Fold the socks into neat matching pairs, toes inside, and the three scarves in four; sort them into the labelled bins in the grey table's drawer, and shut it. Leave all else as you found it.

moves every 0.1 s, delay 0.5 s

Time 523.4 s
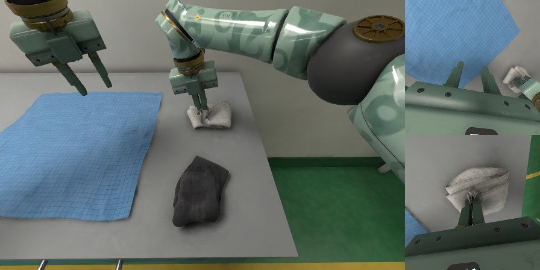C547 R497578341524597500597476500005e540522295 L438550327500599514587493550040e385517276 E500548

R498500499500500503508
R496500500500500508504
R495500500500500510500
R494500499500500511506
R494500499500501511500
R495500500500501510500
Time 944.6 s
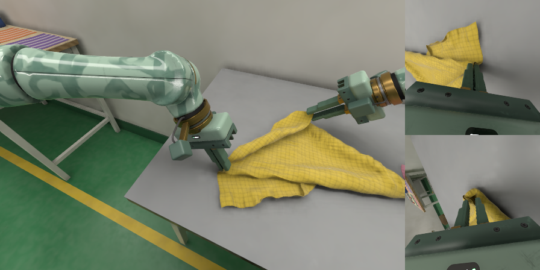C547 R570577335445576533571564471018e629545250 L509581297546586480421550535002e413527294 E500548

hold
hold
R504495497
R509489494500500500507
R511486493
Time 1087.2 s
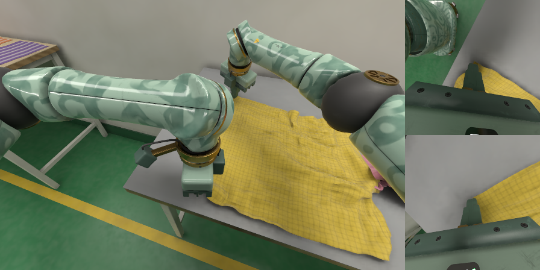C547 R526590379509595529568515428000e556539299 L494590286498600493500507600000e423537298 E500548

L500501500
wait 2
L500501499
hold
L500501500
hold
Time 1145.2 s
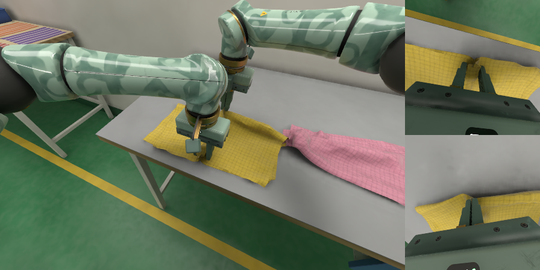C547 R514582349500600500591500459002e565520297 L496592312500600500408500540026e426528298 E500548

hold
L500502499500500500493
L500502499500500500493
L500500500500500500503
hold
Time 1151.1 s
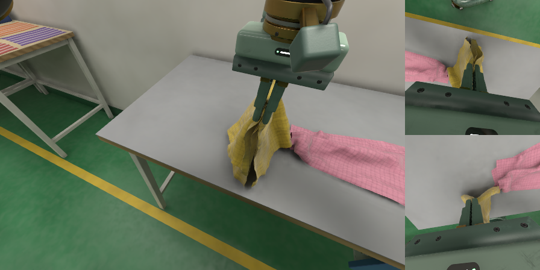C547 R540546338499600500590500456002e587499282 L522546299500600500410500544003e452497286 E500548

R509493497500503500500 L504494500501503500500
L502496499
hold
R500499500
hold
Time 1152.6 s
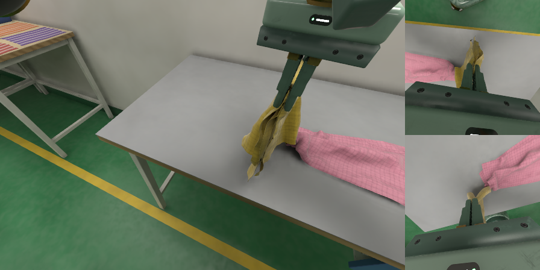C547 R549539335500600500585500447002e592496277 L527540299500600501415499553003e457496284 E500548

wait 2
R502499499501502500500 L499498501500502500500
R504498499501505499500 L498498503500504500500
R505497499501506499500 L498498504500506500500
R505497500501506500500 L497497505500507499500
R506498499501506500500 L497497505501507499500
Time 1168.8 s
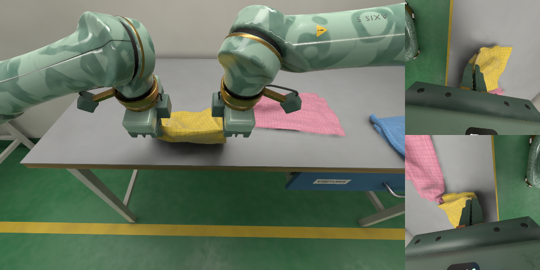C547 R512575315500597526499526403002e584515291 L469576315500597526501474597003e400541290 E500548

R500511493499500500500 L500511493498500500500
R500510494499500500500 L500511494498500500500
R500509495499500500500 L500510495
R500509496499500500500 L500508495499500500500
R500507496499500500500 L500507496
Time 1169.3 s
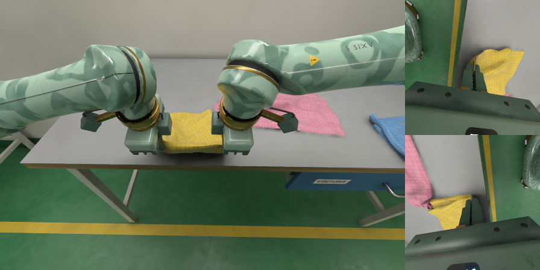C547 R512583310500597523499523403002e584519292 L469583310500597524501476597003e399546289 E500548

R500504497 L500504498
hold
hold
hold
R500500498500500500511 L500499498500500500509
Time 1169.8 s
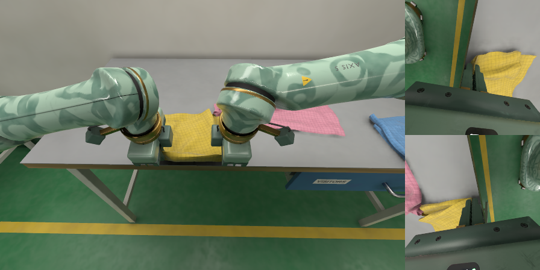C547 R512589307500598521499521402002e584522293 L469588308500598521501479598003e399550289 E500548

R500499496500500500515 L500499496500500500514
R500499495 L500499495
R500499495500500500507 L500499495500500500506
R500499496 L500499496
R500499496 L500499496
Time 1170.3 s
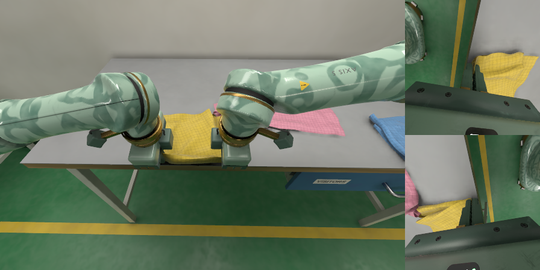C547 R512589306500598521499521402012e584523293 L469589307500598521501479598008e399550288 E500548

R500499497
R500499498
R500499496 L499499496
R500499493 L499499493
R500499492 L500499492
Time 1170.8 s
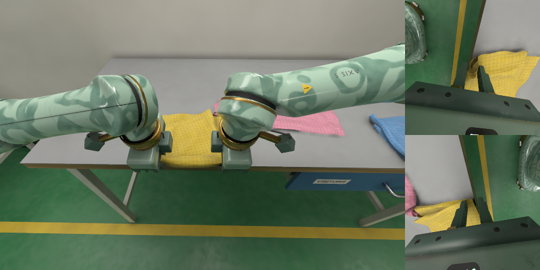C547 R512589304500598521499521402024e584522293 L469589305500598521501479598023e399549288 E500548

R500500492 L501500492
R500500492 L500500492
R499499492 L500499492
R499494494 L500494494
R500489496e499490498 L500489496
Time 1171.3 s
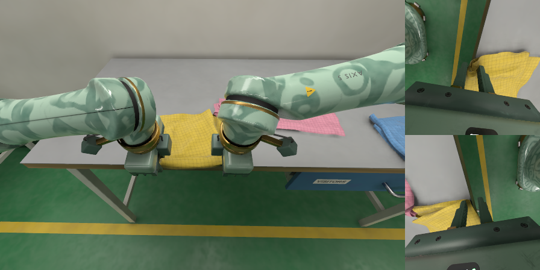C547 R512589302500598521499521402024e584522293 L469589303500598521501479598023e398549288 E500548

R501485497 L500485497
R500481497 L500481497e501487502
R500477498 L500478497
R500477498 L500477497
R500486498 L500485498
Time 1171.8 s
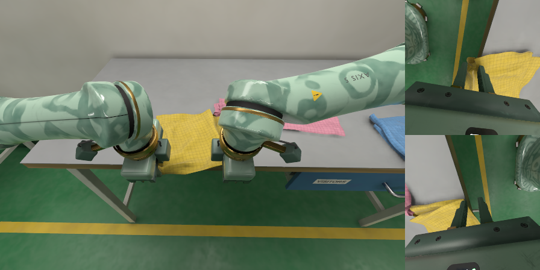C547 R512586299500598521499521402024e584520292 L469586299500598521501479598023e398545289 E500548

R500495499
hold
hold
R506497502499499500500 L496497502499500500500
R512494506499498500500 L491495505
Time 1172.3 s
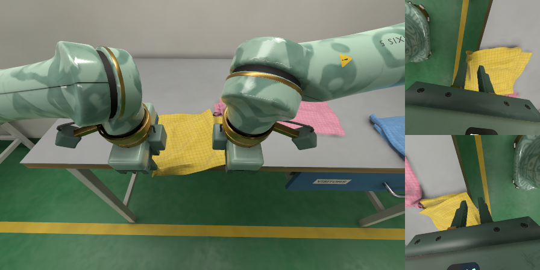C547 R512576298500598521499521402024e584514290 L469576298500598521501479598023e398537290 E500548

R517492509498497499500 L487493506498500500500
R519491510498497499500 L485492507498500500500
R521490511498497500500 L483491508498500500500
R523489512498496499500 L482491509498500500500
R524488513498496499500 L481490509497500500500
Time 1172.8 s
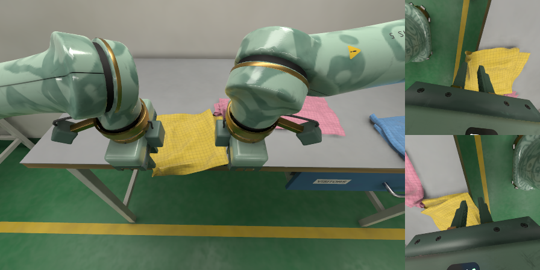C547 R514575299499598520500520402024e587514289 L467575299500598520501480598023e397537288 E500548

R524488513498496499497 L481490509497500500497
R524488512498496499500 L481491509497500501500
R523489512497496499500 L482491508498500501500
R522489512498497499500 L483491508498500500500e492500493
R520490510498497499500 L484492508498500500500
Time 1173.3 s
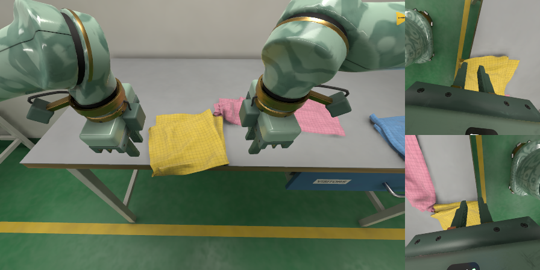C547 R526570306500599515507515401024e598513282 L458570304501599515501485599023e389535283 E500548

R517491509498497500500 L486493506498500500500
R514493507499498500500 L490494504
R508496504 L494496503
hold
hold
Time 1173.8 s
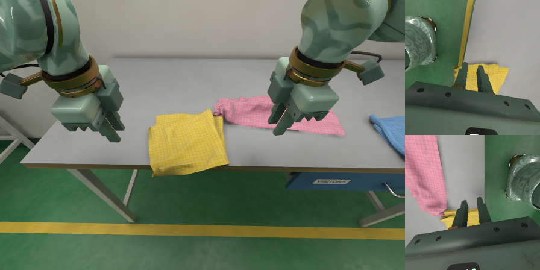C547 R539564312500600510515510402021e605511276 L448566309501599510501490599020e384534279 E500548

L500500499
L501500500
L505502506499500501500
L510504512499500501493
L513507516499500500500
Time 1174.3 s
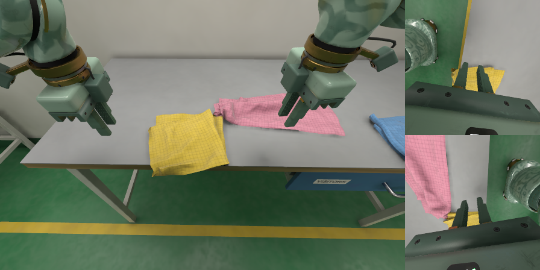C547 R543562314500600508516508402021e607511275 L445564310501600509501491600020e382533278 E500548

L514509519499500500493
L515512520499500500500
L515514519499500500500
L514516518499500500500
L513518517499500500491
L511519515499500500500e516519508
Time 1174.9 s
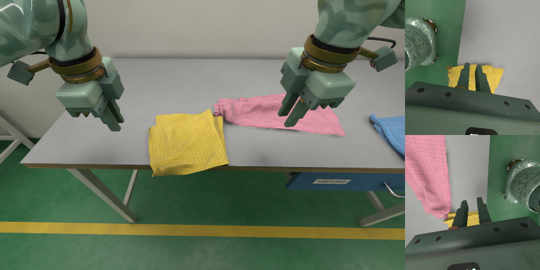C547 R542562314500600509516508402021e607511275 L449567316500600507501493600008e389535283 E500548

L509520513499500500500
L508520510
L507520508
L505519506
L503516504
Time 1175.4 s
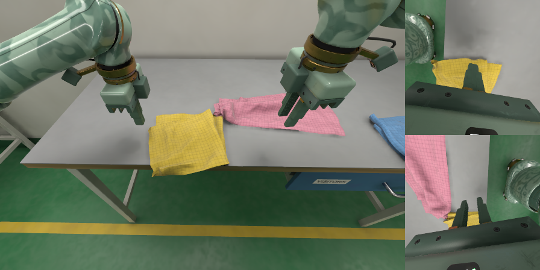C547 R542562314500600509516509402021e607511275 L457576327499600504501496600000e399543289 E500548

L501508502
L500502500
hold
hold
hold
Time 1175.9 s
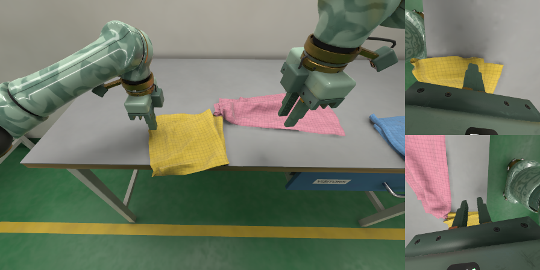C547 R542562314500600509516509402021e607511275 L461587332499600503501497600000e404551291 E500548

hold
L500500499
hold
L500500500
L500500500
hold
L500500499
hold
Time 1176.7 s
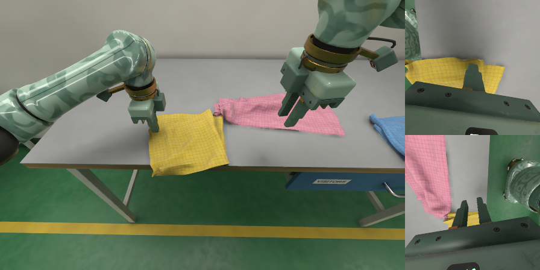C547 R542562314500600509516508402021e607511275 L461589332499600503501497600000e404552290 E500548

L500500499
L500501500
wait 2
L501499502
L502500505
L503500507
L503500507
L502500507
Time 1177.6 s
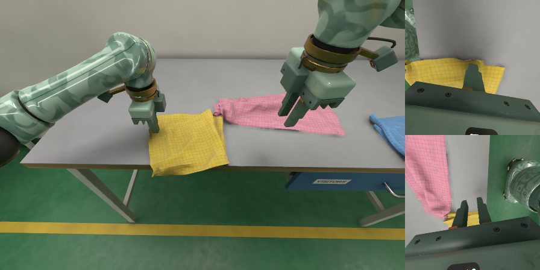C547 R542562314500600509516508402021e607511275 L461590333499600503501497600000e404552290 E500548

L502500507
L502500507
L502500507
L502500507
L503500507
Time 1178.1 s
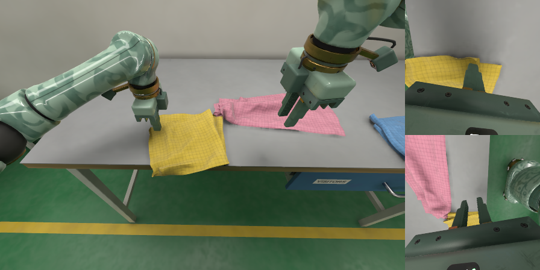C547 R542562314500600509516508402021e607511275 L462590336499600503501497600000e407553292 E500548

L502501508
L502501507
L503500507
L502500507
hold
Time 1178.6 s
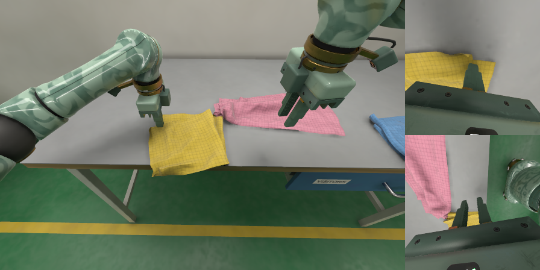C547 R542562314500600509516509402021e607511275 L463590340499600503501497600000e411553293 E500548

hold
hold
L500494498
L499489496
L498488494500499499500
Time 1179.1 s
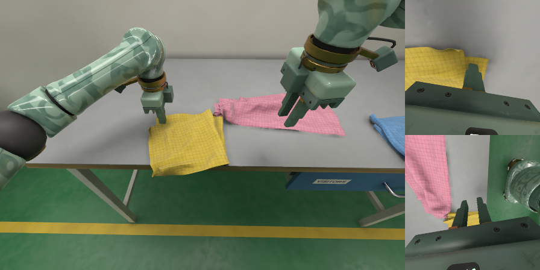C547 R542562314500600509516508402021e607511275 L464591344499600503501497600000e414553294 E500548

L498491491
L496494486
L494497482
L493498481
L494499482
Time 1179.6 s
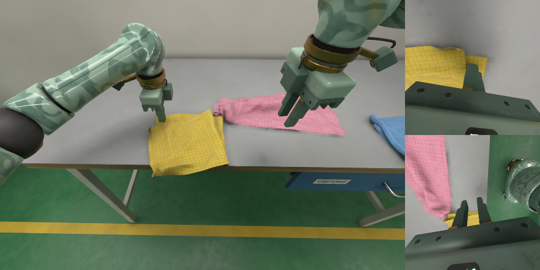C547 R542562314500600509516508402021e607511275 L464588343500600503501497600000e412551294 E500548

L497502487
L499507492
L500511496
L500512498
L500507499
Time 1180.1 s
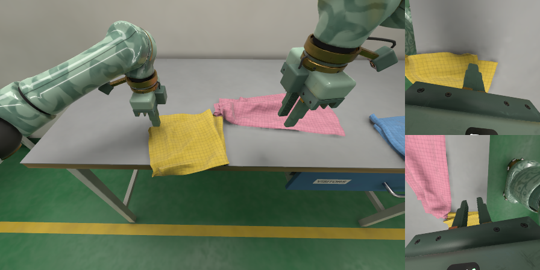C547 R543562314500600509516508402021e607511275 L461586334500600504500496600000e404549291 E500548

hold
hold
hold
L500500500
L500501500
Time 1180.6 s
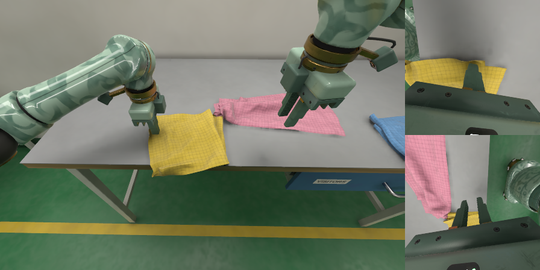C547 R543562314500600509516508402021e607511275 L461591332500600503500497600000e403553290 E500548

hold
hold
L500501499
hold
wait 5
L500501501
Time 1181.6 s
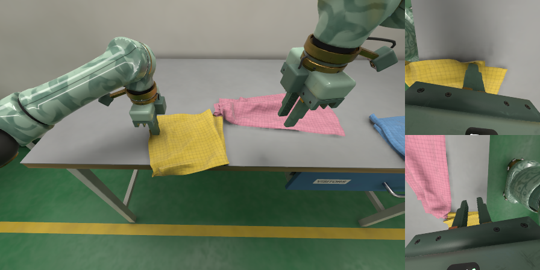C547 R542562314500600509516508402021e607511275 L461591332500600503500497600000e403553290 E500548

L501501504
L502501507
L503501508
L503501508
L502501508
L502501508
L502501508
L503501507
L503501507
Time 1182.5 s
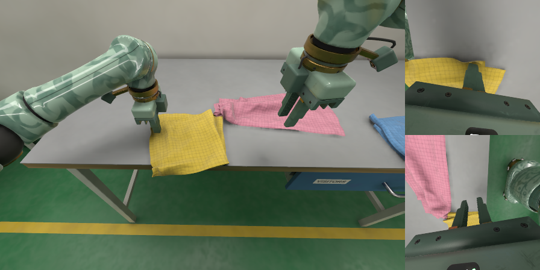C547 R542562315500600509516509402021e607511275 L462591335500600503500497600000e406553291 E500548

L502501508
L502501508
L502501508
L503501508
L502501506
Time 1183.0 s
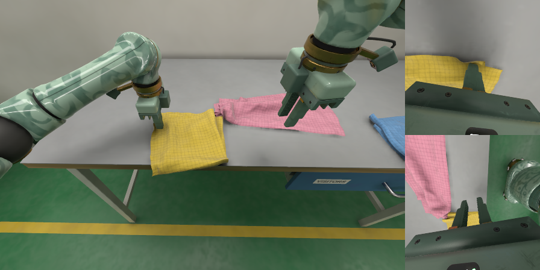C547 R542562315500600509516509402021e607511275 L463591339500600503500497600000e409553293 E500548

L501501503
hold
hold
L500491500
L500483500501501500500
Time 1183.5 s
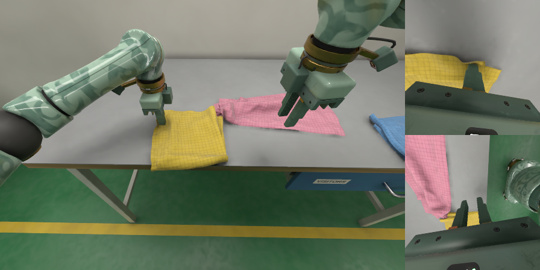C547 R542562314500600509516509402021e607511275 L464591344500600503500497600000e413552294 E500548

L500479500
L502478500501500500500
L507478505502500500500
L514479511503500500500
L523481515503500500500
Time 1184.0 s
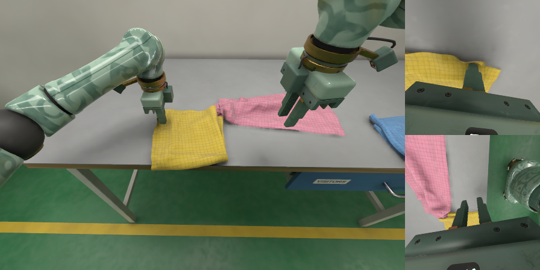C547 R542562314500600509516508402021e607511275 L464589344500600503500497600000e413550294 E500548

L530484517504500500500
L533489513504500500500
L533494508504500500500
L531497504504500500500
L529499501504500500500
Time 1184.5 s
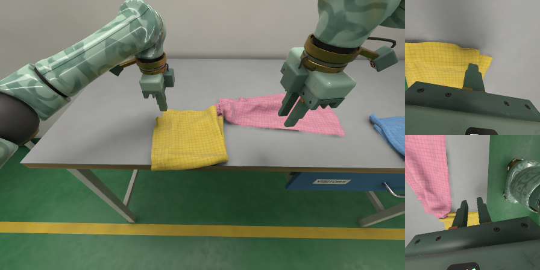C547 R543562314500600509516509402021e607511275 L469578348500600507501493600000e420542297 E500548

L528499500504500499500
L527499500503500499500
L524499499503500500500
L519499499
L511499500
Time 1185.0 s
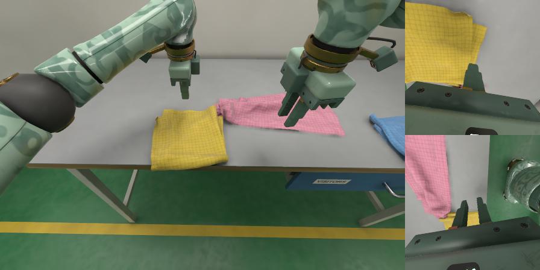C547 R542562314500600509516508402021e607511275 L486574353500599513501487599000e436539299 E500548

hold
hold
hold
hold
R503500501 L501501489
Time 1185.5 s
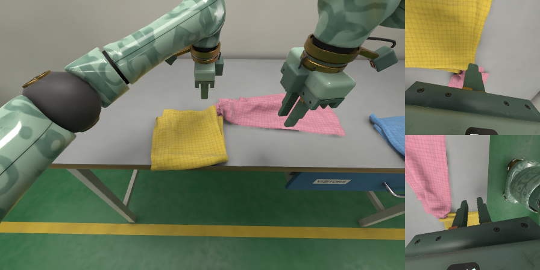C547 R542562314500600509516509402021e607511275 L499574353500598517501483598000e446538298 E500548

R506500502499501500505 L501502480498500500500
R508499504499502500500 L502502475497500500500
R509499506499502500505 L502503472497500500500
R510499508499502500500 L502505470496501500500
R510500510499502500505 L502506469495500500500e491505500
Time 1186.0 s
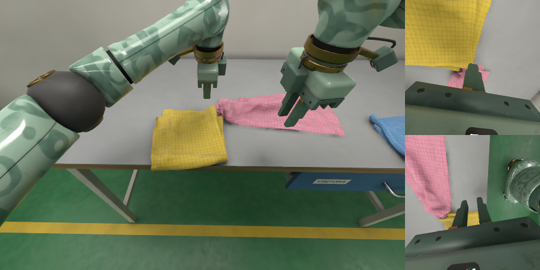C547 R543562315500600509516508402021e607511275 L499574353500598518501482598000e444539298 E500548

R510500513500502500500 L502507471495500500500
R510499515500503500505 L502509473495500500500
R510499516499503500500 L502509478495500500500
R510500517499503500506 L501509483495500500500
R509501519499503500500 L500510487
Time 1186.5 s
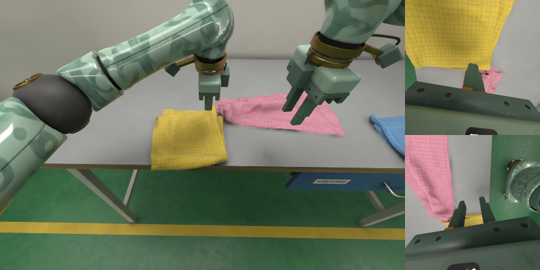C547 R547562318500600506513506401036e608511274 L500576338500599513501487599000e438540299 E500548

R507501520498503500507 L500511490
R507502522498503500500 L500511492
R507503524499503500505 L500511494
R506503523499503500500 L500511495
R504503522499503499503 L500511496
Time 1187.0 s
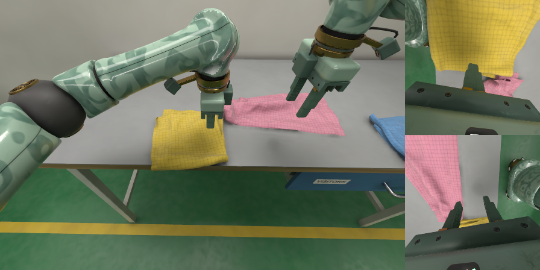C547 R553562327500600504508504400047e606512276 L501581327500600505501495600000e435543299 E500548

R504502520499502499500 L499510498
R503502517500502500500 L500508499
R502501509 L500504499
L500501499
hold
